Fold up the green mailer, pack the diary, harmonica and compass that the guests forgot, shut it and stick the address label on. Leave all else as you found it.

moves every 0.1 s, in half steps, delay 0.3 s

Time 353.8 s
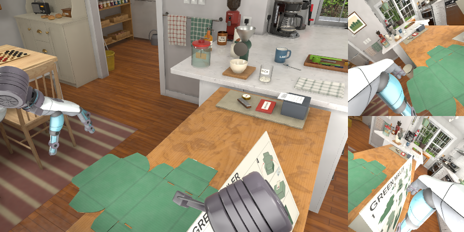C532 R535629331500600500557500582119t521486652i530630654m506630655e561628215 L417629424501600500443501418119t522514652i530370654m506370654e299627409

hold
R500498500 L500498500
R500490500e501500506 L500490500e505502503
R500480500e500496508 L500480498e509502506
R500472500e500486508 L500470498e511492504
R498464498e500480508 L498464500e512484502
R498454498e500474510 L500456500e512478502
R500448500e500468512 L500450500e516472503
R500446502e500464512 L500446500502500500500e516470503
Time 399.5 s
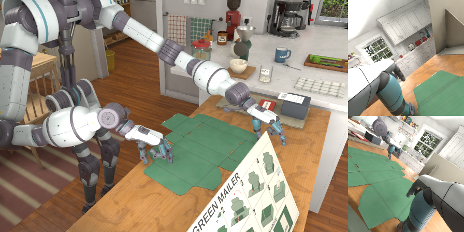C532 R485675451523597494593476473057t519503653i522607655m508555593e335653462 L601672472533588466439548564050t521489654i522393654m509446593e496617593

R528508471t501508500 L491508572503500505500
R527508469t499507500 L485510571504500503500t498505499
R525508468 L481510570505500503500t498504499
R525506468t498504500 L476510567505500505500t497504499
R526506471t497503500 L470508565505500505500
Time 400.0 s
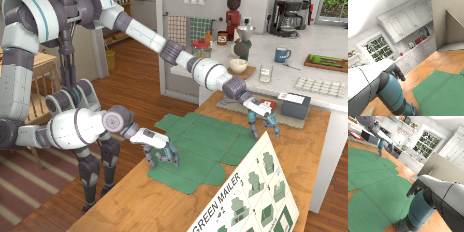C532 R491675445523597494593476473052t524508654i522607655m508555593e340653461 L599672488531589468438545565053t524493654i522393654m509446593e498623610

R526506473 L466508564505502505500t497504500e499506582
R526506473t497501500 L463510562505502507500t498503500e500502578
R526506473 L461510559507500507500
R526506475t498499500 L456510556507500507500t499502500
R526506475 L452508553507500506500
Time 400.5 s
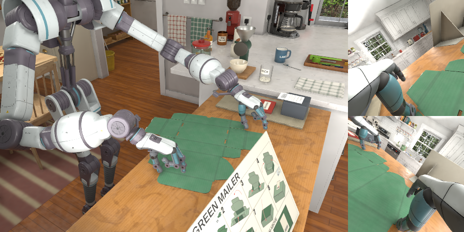C532 R497675437524597493593475473048t522512653i522607655m508555593e347651459 L591673505527592472437540566054t521493653i522393654m509446593e498627632

R526506475 L447508548507500506500t500502500
R526506475t498499500 L446508544507500507500
R520506482498500498500 L454508533t501502500
R515506487 L466508524503502505500
R507508493498500498500 L481506512t502502500
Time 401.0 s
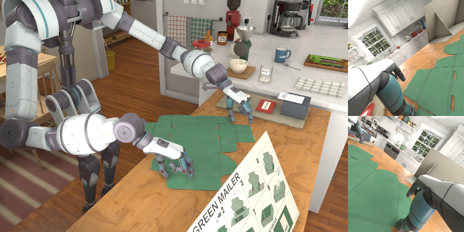C532 R504675431524597493593475473050t521510653i522607655m508555593e354649457 L578674520523595477434532568052t520492653i522393654m509446593e495629650

L495506505502500502500
R502508498498500498500t500501499
hold
R503508496 L498504500
R506506489 L489504506t502503499
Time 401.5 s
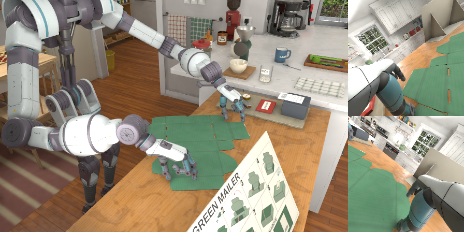C532 R506674428525597493593474473052t520509653i522607655m508555593e357648457 L572674524520596479434529569051t521491653i522393654m509446593e493630657

R512506480499500496500 L475506513502500502500e496498522
R531506478497500493500t499502501 L457506528504500503500t502503500e490498539
R549506480497500493500 L444504542504500503500e483500554
R560506486497500493500 L437504546t500500501e477504561
R568506489496500491500t500503501 L436504544e475504560
R575506493496500489500t501503501 L431504539e474504556
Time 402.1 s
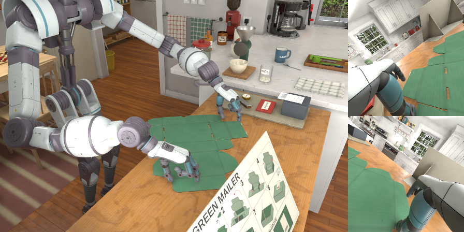C532 R508674426526596493592473472052t522508652i522607655m508555593e360648457 L568675526519596480434528570052t522492653i522393654m509446593e492629661

R580508498496500489500 L428504534e473504552
R581508503496500491500t502504500 L433504527e475504544
R580510506496500491500 L444504523t500501499e479502534
R579510512496500489500 L458504518
R580508517496500489500t503501500 L470504514
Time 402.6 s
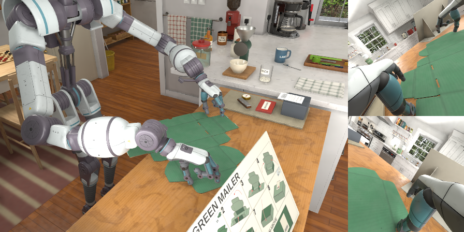C532 R528673422532594491590467473052t520508654i522607655m508555593e376646460 L548675539518596481434527570051t522491654i522393654m509446593e485630677

R580508517496500491500 L478504510t499501500
R580508517496500491500 L482502507
R581508515498502491500t503499501 L487502501
R581508515498502491500 L491502496
R581510513496500489500t503498501 L494504489
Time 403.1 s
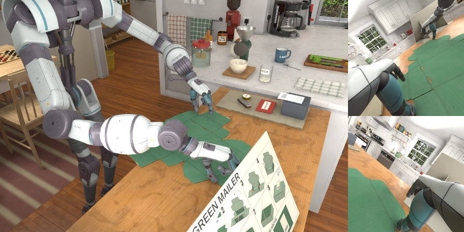C532 R547673425537592489589461474049t520511653i522607655m508555593e395643466 L537675543518596481434526570051t522491653i522393654m509446593e481631684

R580510510496500489500t503499500 L499504485
R579512504496500489500t503499500 L506504479
R578512500496500491500t503499500 L512504474
R566514495497502493500t502498500 L514504474t502499501
R550514494499502494500 L512502480
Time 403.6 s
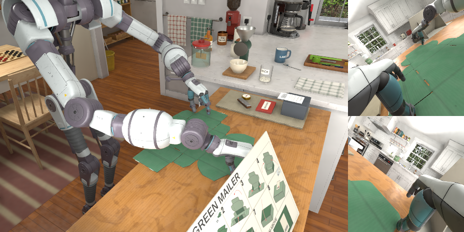C532 R570672429543589488586455475050t521510654i522607655m508555593e415634473 L534675542518596481434526570052t520492653i522393654m509446593e480632684

R526514495 L509504488t502497501
hold
R503514496t501498500 Lt502496500
Rt500497500 L505504497
hold
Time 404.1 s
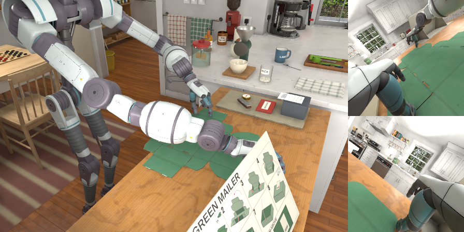C532 R584671428547587487584451475051t522510653i522607655m508555593e432618479 L536675538517597481433525570054t521493653i522393654m509446593e482633678

Rt499497500 Lt502498500
R504514499 L505504497
R511516494t498498500 L512504490
R517514485 L520504482t501498500
R516514483 L523504478
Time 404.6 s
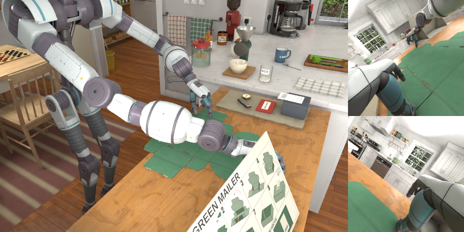C532 R584671428547587487584451475051t523509653i522607655m508555593e432618479 L536675537517597481434526570051t522491653i522393654m509446593e482633678

R509514488t498498500 L522504480
R503514495t497498500 L513504486
Lt500499500
hold
Rt497498500
